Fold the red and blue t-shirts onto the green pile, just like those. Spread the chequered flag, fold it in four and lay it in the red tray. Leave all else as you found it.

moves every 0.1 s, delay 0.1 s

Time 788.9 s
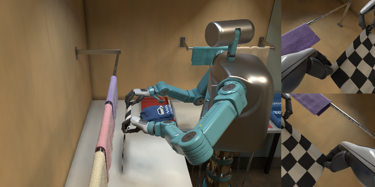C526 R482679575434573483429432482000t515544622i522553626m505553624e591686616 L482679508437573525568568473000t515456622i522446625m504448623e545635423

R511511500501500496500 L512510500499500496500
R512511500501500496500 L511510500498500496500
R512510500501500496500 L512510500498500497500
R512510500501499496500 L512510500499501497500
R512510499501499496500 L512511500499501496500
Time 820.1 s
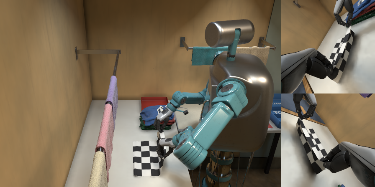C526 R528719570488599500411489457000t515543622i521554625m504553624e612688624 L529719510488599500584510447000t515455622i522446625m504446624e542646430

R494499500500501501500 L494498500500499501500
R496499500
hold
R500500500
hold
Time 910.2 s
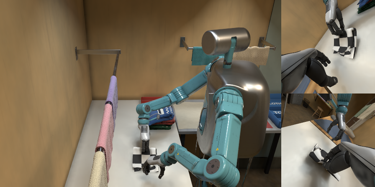C526 R506726535500600499496499400000t517541623i522555624m504555624e559678604 L515729488495600502588505453050t515486624i521421626m504421625e567654413

R500480499499502500500
R500481500499503500500
R499481501498503500500
R499481504498503500500
R499481506499504500500
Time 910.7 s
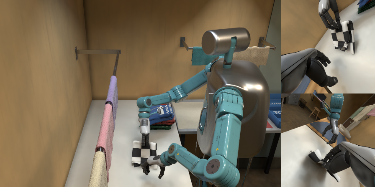C526 R506715535500600496492496400000t517541623i522555624m504555624e558677607 L515729488495600502588505453050t515486624i521421626m504421625e567654413

R500482507499504500500
R499482507499503500500
R499485507499503500500
R499488506
R500492504499502499500
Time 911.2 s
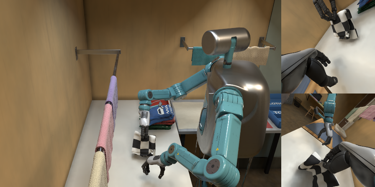C526 R505706539499600494485494401000t517541623i522555624m504555624e558675612 L515729488495600502588505453050t515486624i521421626m504421625e567654413

R500494503
hold
R500499501
hold
hold
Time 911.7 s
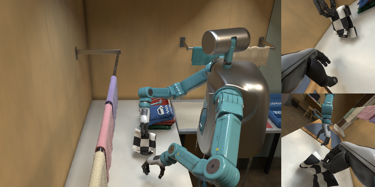C526 R505703540500600494484494402000t517541623i522555624m504555624e558675612 L515729488495600502588505453050t515486624i521421626m504421625e567655413

hold
hold
hold
hold
hold
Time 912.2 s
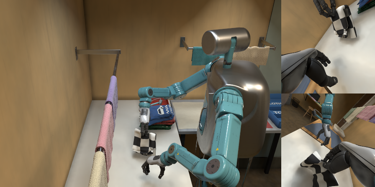C526 R505703540500600494484494402000t517541623i522555624m504555624e558675612 L515729488495600502588505453050t515486624i521421626m504421625e567655413

hold
hold
hold
hold
hold
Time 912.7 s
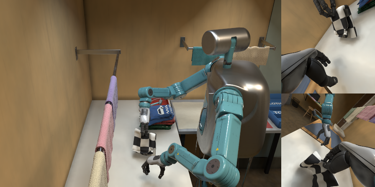C526 R505703540500600494484494402000t517541623i522555624m504555624e558675612 L515729488495600502588505453050t515486624i521421626m504421625e567655413

hold
hold
hold
hold
hold
hold
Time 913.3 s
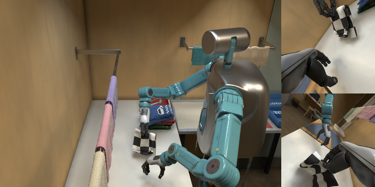C526 R505703540500600494484494402000t517541623i522555624m504555624e558675612 L515729488495600502588505453050t515486624i521421626m504421625e567655413

hold
hold
hold
hold
hold
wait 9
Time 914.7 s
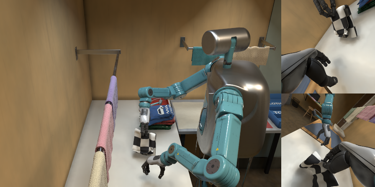C526 R505703540500600494484494402000t517541623i522555624m504555624e558675612 L515729488495600502588505453050t515486624i521421626m504421625e567655413

hold
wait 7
R499500501500501501500
R495498505500502501500
R490495511500504500500
R484491519499507500500e500499504
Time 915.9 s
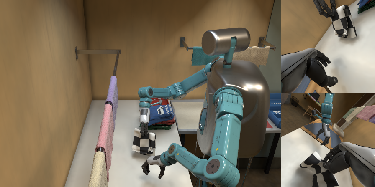C526 R505703540499600494482494402000t517541623i522555624m504555624e558675613 L515729488495600502588505453050t515486624i521421626m504421625e567655413

R478488528498510500500e502501505
R473486539498513500500e503502508
R470484550499516501500e504501511
R470484561499519501500e506502514
R472484571498521501500e508502516
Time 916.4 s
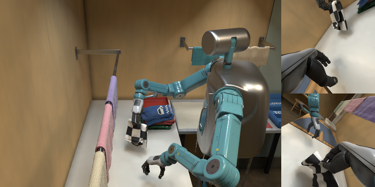C526 R493697557497600491463491407000t516541623i522555624m504555624e559675617 L515729488495600502588505453050t515486624i521421626m504421625e567655413

R475486581498523502500e511503518
R481488590498524502500e513504519
R489490597498526502500e515505521
R498492600499526502500e518505521
R507494601499526502500e519505520
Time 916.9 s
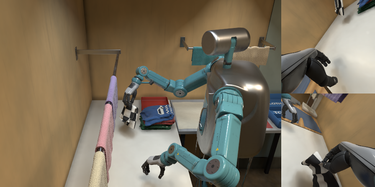C526 R482690601490599489429485431000t516541623i522555624m504555624e565677626 L515729488495600502588505453050t515486624i521421626m504421625e567655413

R516496599500526503500e520506519
R523498594500525503500e521507517
R529498586500523502500e520506515
R533499577500521502500e519505513
R534500568501519502500e518505510
